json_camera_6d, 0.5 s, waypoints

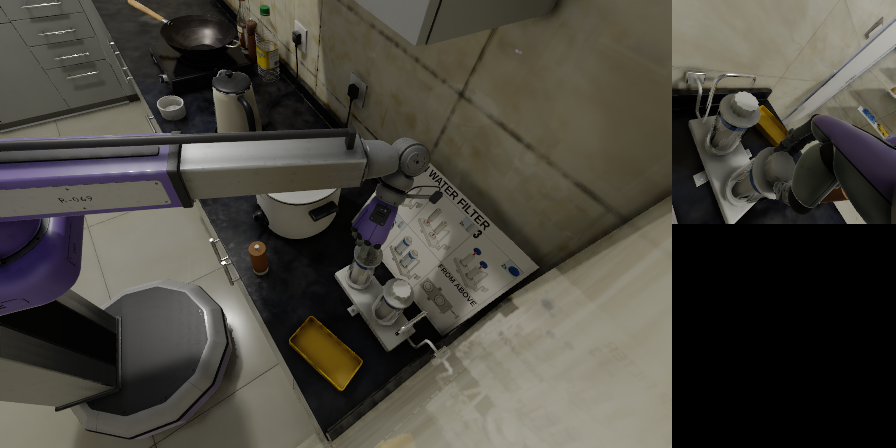R 82 62 721, -11 56 82, -48 69 -54, 31, tips 5 23 121, 27 67 123, 5 71 123, -8 28 64, -17 31 56. Base. Camera 812, 12 -55 -83
{"arm": {"position": [0.082, 0.062, 0.721], "rotation": [0.871, 0.455, -0.186, -0.478, 0.695, -0.537], "gripper": 0.031, "thumb": [0.005, 0.023, 0.121], "index": [0.027, 0.067, 0.123], "middle": [0.005, 0.071, 0.123], "ring": [-0.008, 0.028, 0.064], "little": [-0.017, 0.031, 0.056]}, "base": [0.000, 0.000, 0.000]}

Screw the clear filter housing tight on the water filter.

{"arm": {"position": [0.081, 0.060, 0.721], "rotation": [0.871, 0.457, -0.178, -0.476, 0.698, -0.535], "gripper": 0.040, "thumb": [0.005, 0.017, 0.120], "index": [0.026, 0.073, 0.123], "middle": [0.010, 0.078, 0.123], "ring": [-0.008, 0.028, 0.066], "little": [-0.017, 0.031, 0.057]}, "base": [0.000, 0.000, 0.000]}
